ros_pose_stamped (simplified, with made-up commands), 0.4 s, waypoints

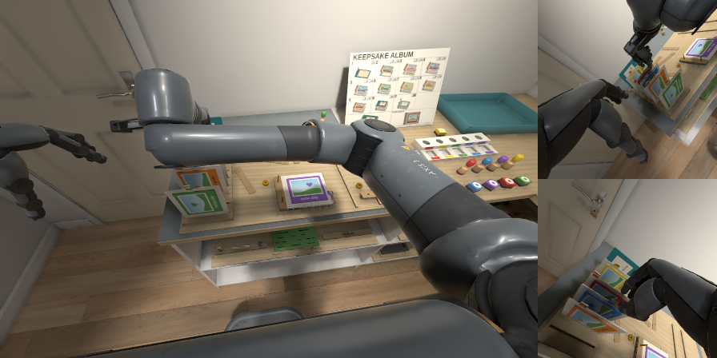R 527 114 226, 6 -2 -100, 100 -1 6, 14, tips 16 31 123, 25 62 125, 6 61 124, -13 41 67. L 372 294 307, 0 1 -100, -94 34 0, 96, tips 17 13 122, 29 -106 123, 6 -107 125, -18 -107 121. Base. Head -8 52. Camera 125 -10 572, 61 -9 -79, -14 -99 0
right_pose: {position: {x: 0.5272, y: 0.1141, z: 0.2260}, orientation: {x: 0.710, y: 0.703, z: 0.016, w: 0.026}}
right_gripper: {position: 0.0136}
right_thumb: {thumb_x: 0.0163, thumb_y: 0.0315, thumb_z: 0.1233}
right_index: {index_x: 0.0248, index_y: 0.0618, index_z: 0.1245}
right_middle: {middle_x: 0.0056, middle_y: 0.0613, middle_z: 0.1244}
right_ring: {ring_x: -0.0131, ring_y: 0.0405, ring_z: 0.0666}
left_pose: {position: {x: 0.3723, y: 0.2942, z: 0.3070}, orientation: {x: -0.573, y: 0.820, z: 0.002, w: 0.002}}
left_gripper: {position: 0.0960}
left_thumb: {thumb_x: 0.0169, thumb_y: 0.0127, thumb_z: 0.1219}
left_index: {index_x: 0.0291, index_y: -0.1060, index_z: 0.1235}
left_middle: {middle_x: 0.0056, middle_y: -0.1070, middle_z: 0.1246}
left_ring: {ring_x: -0.0180, ring_y: -0.1070, ring_z: 0.1210}
base: {forward: 0.0000, left: 0.0000, turn_left: 0.000}
head: {pan: -0.139, tilt: 0.906}

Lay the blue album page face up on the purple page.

right_pose: {position: {x: 0.5251, y: 0.1298, z: 0.2120}, orientation: {x: 0.710, y: 0.703, z: 0.022, w: 0.022}}
right_gripper: {position: 0.0139}
right_thumb: {thumb_x: 0.0164, thumb_y: 0.0313, thumb_z: 0.1234}
right_index: {index_x: 0.0252, index_y: 0.0623, index_z: 0.1248}
right_middle: {middle_x: 0.0056, middle_y: 0.0612, middle_z: 0.1244}
right_ring: {ring_x: -0.0132, ring_y: 0.0406, ring_z: 0.0667}
left_pose: {position: {x: 0.3724, y: 0.2941, z: 0.3072}, orientation: {x: -0.573, y: 0.820, z: 0.002, w: 0.002}}
left_thumb: {thumb_x: 0.0168, thumb_y: 0.0126, thumb_z: 0.1220}
left_middle: {middle_x: 0.0056, middle_y: -0.1069, middle_z: 0.1246}
